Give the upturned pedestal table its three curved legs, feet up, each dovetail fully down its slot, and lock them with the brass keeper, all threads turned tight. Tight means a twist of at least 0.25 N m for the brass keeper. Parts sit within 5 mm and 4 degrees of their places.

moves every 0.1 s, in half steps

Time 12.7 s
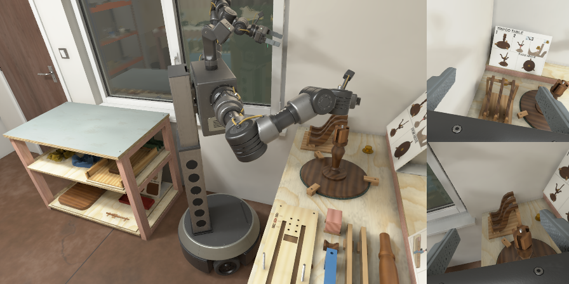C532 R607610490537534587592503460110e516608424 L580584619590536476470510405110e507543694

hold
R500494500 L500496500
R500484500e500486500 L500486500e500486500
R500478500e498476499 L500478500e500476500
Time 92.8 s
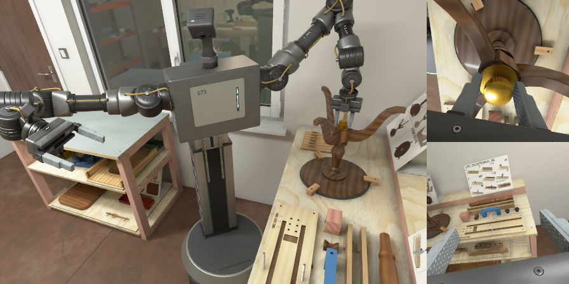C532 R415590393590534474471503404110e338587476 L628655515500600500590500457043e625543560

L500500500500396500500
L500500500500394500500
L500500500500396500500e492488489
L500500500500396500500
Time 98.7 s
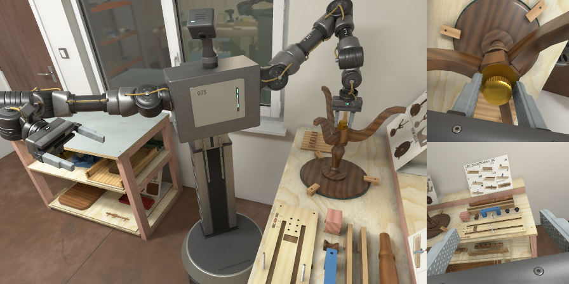C532 R415590393590534474471503404110e338587476 L628656515500600500402500522043e629551565

L500498500500386500500e493486492
L500500500500386500500
L500500500500388500500
L500500500500388500500
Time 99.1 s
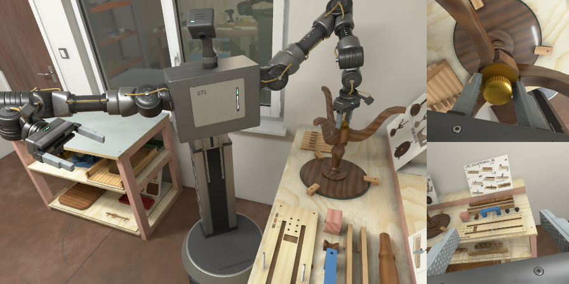C532 R415590393590534474471503404110e338587476 L628655515500600500418500442043e628548564

L502500501500386500500
L500500500500386500500e494486490
L500498500500386500500
L500498500500388500500
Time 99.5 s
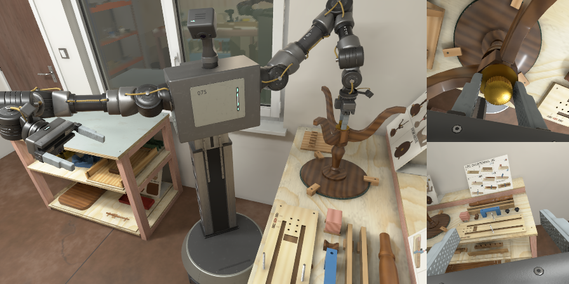C532 R415590393590534474471503404110e338587476 L628655515500600500489500401043e626546563

L500500500500388500500
L500500500500388500500
L500500500500388500500
L500500500502388501500
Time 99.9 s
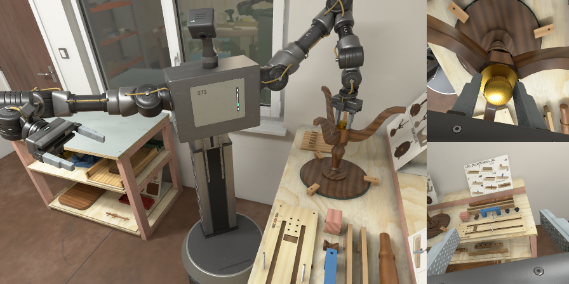C532 R415589393590534474471503404110e338587476 L628655515500600500565500424043e626544561

L500500500502388501500e494486486
L500500500500386500500
L500498500500388500500
L500498500500388500500
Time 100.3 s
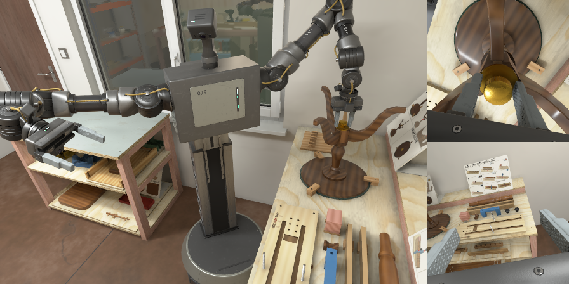C532 R415590393590534474471503404110e338587476 L628655515500600500600500497043e624542559

L500500500500388500500
L500500500500386500500e494488490
L500500500500412500500
L500500500500456500500
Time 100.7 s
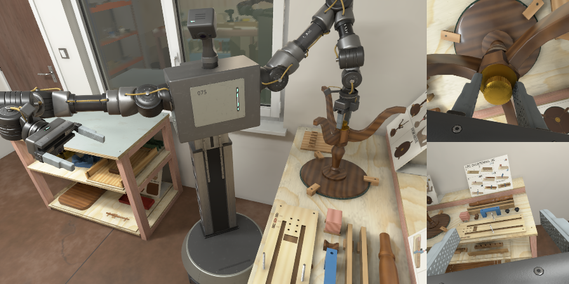C532 R415590393590534474471503404110e338587476 L628655515500600500578500563043e623540557

hold
hold
L502500501500500500460
L500500500500500500460
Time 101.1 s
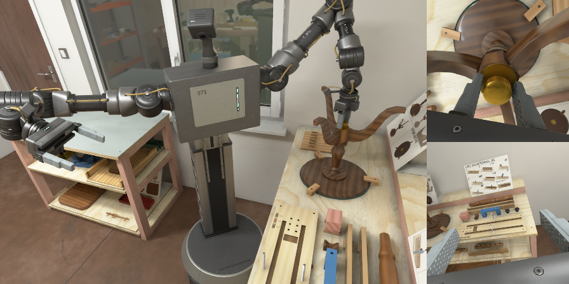C532 R415589393590534474471503404110e338587476 L628655515500600500577500564034e623540557

L500500500500500500460
hold
L500500500500526500500
L500500500500570500500
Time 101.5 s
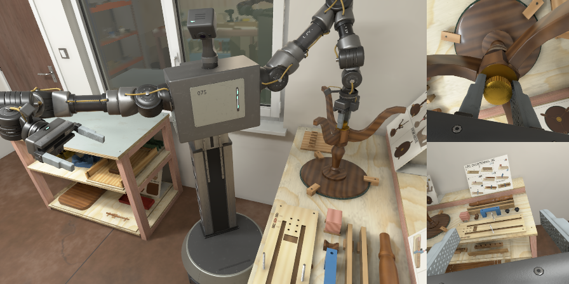C532 R415590393590534474471503404110e338587476 L628655515500600500585500552033e624540557

L500500500500602500500
L500500500500610500500
L500500500500612500500e503506506
L500500500500614500500
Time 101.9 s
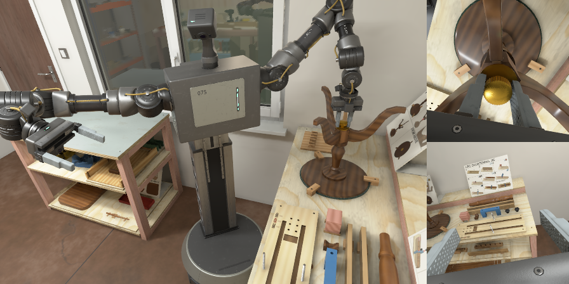C532 R415589393590534474471503404110e338587476 L628655515500600500596500474033e625542559

L500500500500612500500
L500500500500612500500
L500500500500614500500
L500500500500612500500e503506506
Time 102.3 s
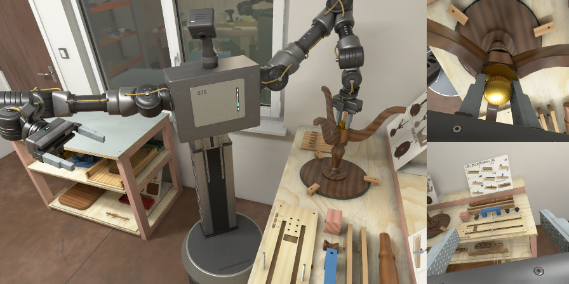C532 R415589393590534474471503404110e338587476 L628655514500600500545500411033e626544561

L500500500500612500500
L499500502500612500500
L499500502500614500500
L499500502500614500500
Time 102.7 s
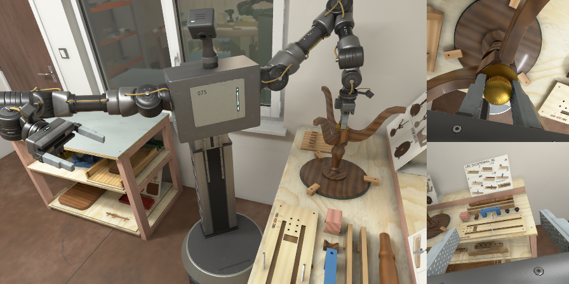C532 R416590393590534474471503404110e338587476 L628655514500600500464500407033e627546563

L499500502500612500500e504508505
L499500502500614500500
L499500502500614500500
L499500502500612500500
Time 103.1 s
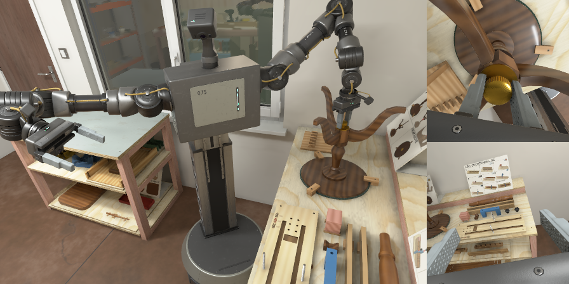C532 R415590393590534474471503404110e338587476 L628655514500600500407500464033e628548564

L499500502500614500500
L499500502500612500500e503506504
L499500502500614500500
L499500502500612500500
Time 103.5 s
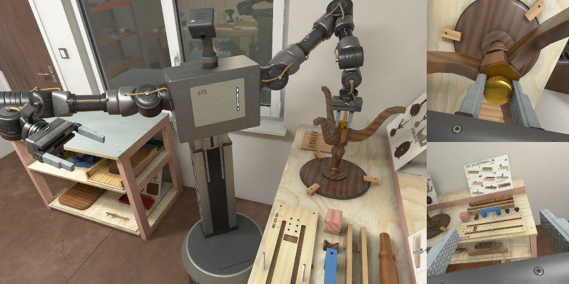C532 R415590393590534474471503404110e338587476 L628656514500600500411500545033e629550565

L499500502500612500500
L501500503500612500500
L501500503500612500500
L501500503500614500500e502506501
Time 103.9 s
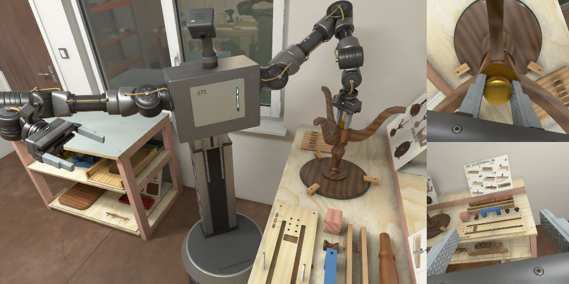C532 R415590393590534474471503404110e338587476 L628656514500600500473500596033e630553567

L502500501500590500500
L502500501500542500500
L502500501500512500500
hold
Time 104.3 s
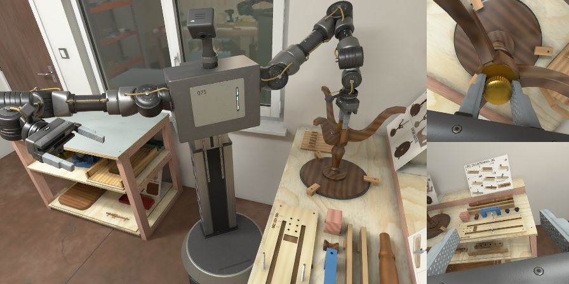C532 R415590393590534474471503404110e338587476 L628656514500600500502500600033e630553567

hold
L502500501500500500510
hold
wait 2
L500500500500476500500
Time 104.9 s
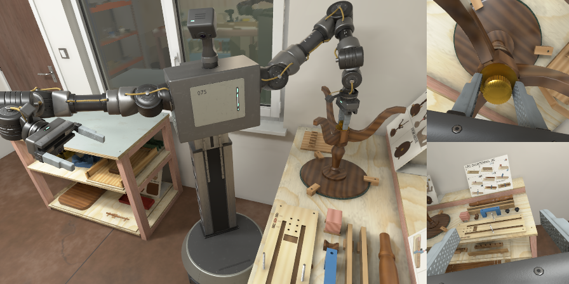C532 R416589393590534474471503404110e338587476 L628656515500600500502500600043e630553567

L498500499500434500500
L498500499500406500500
L500500500500396500500
L500500500500394500500
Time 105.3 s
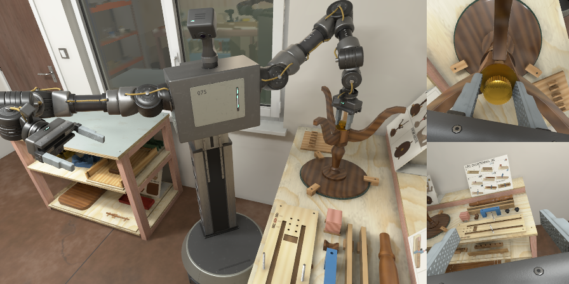C532 R415590393590534474471503404110e338587476 L628656515500600500445500584043e629552566

L500500500500396500500
L500500500500396500500e493486492
L500500500500396500500
L500498500500396500500
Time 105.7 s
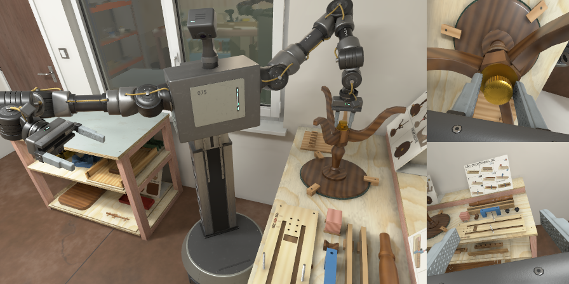C532 R415590393590534474471503404110e338587476 L628656515500600500402500521043e628550565

L500498500500396500500
L500500500500396500500
L500502500500396500500
L500500500500396500500
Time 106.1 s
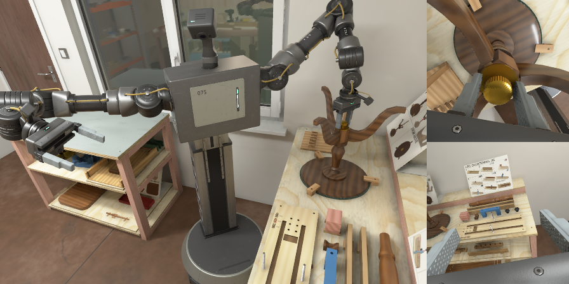C532 R415589393590534474471503404110e338587476 L628656515500600500415500447043e628549564

L500500500500396500500e493486492
L500500500500396500500
L500500500500394500500
L500500500500394500500
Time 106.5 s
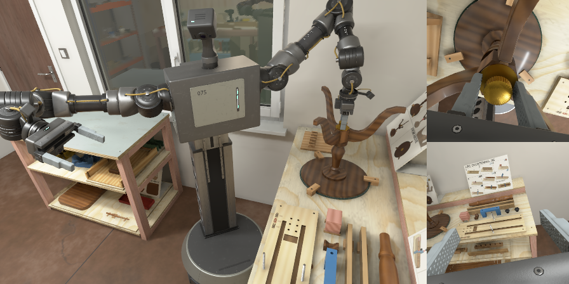C532 R415590393590534474471503404110e338587476 L628656514500600500476500403043e627546562

L499500502500394500500
L501500503500394500500
L500498500500396500500
L501498498500396500500e494486486
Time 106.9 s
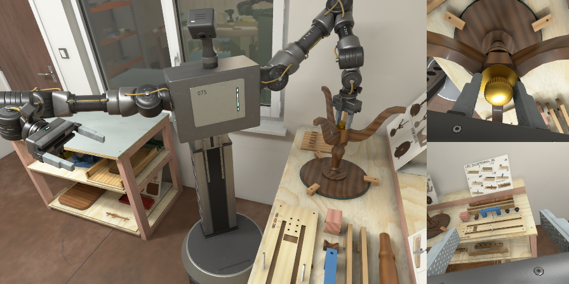C532 R415589393590534474471503404110e338587476 L628656515500600500551500414043e626545562

L500500500500396500500
L500500500500394500500
L500500500500396500500
L500500500500396500500
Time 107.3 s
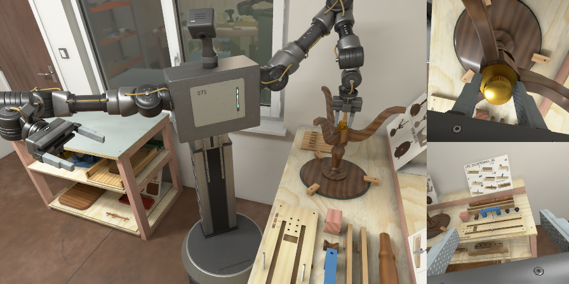C532 R415590393590534474471503404110e338587476 L628656515500600500597500474043e625542559

L500500500500396500500
L500500500500394500500
L500500500499394502500e494488490
L500500500499420502500
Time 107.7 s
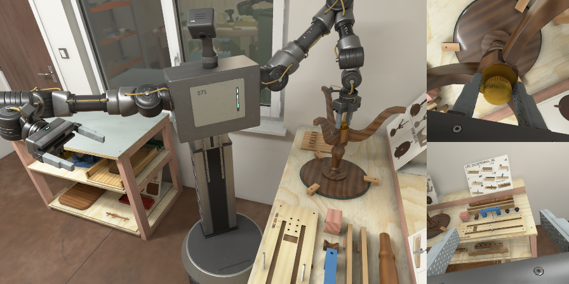C532 R415590393590534474471503404110e338587476 L628656514500600500587500549043e624540557

L500500500500458500500
L500500500
hold
L500500500500500500460
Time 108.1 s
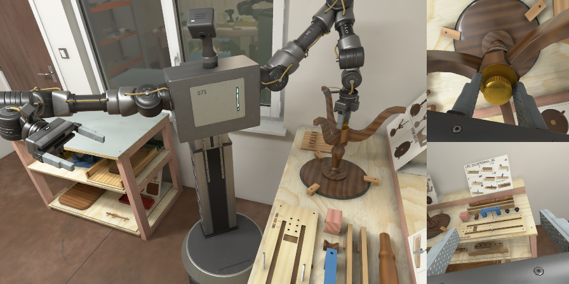C532 R415590393590534474471503404110e338587476 L628656515500600500577500564043e624540557

L500500500500500500460
L500500500500502500460
L500500500500502500466
L500500500500500500500
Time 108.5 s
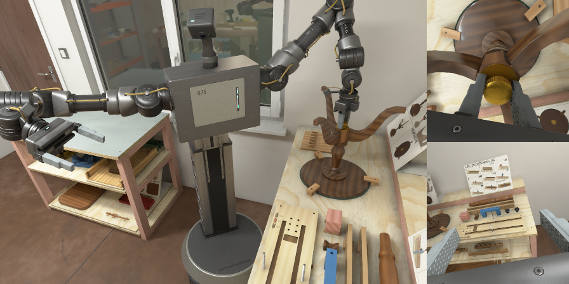C532 R415590393590534474471503404110e338587476 L628656514500600500577500564033e624540557

hold
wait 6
L500500500500540500500
L500502500500582500500
L500504500500600500500
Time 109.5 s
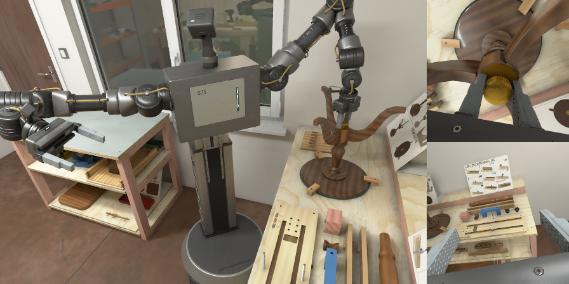C532 R415590393590534474471503404110e338587476 L628656514500600500592500540033e624541557

L500504500500600500500
L500506500500600500500
L500508500500598500500
L500508500500600500500
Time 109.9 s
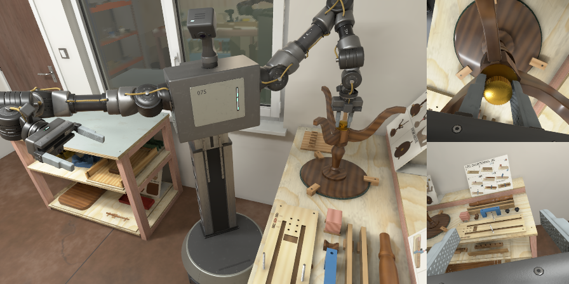C532 R415590393591534474471503404110e338587476 L628656514500600500595500468033e626543560

L500510500500600500500e506512501
L500512500500600500500
L500512500500600500500
L500514500500600500500
